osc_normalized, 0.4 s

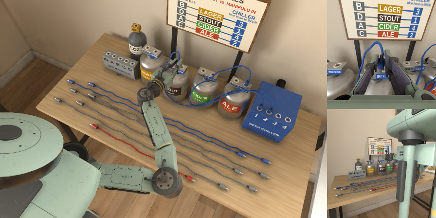R 831 -129 1063, 99 -12 -5, -12 -99 4, 15. Base. Camera 96 -431 1950, 47 23 -85, 46 -89 1

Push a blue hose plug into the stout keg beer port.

[0.125, -0.057, 0.009, -0.071, -0.053, 0.031, 1.00, 0.000, 0.000, 0.000]
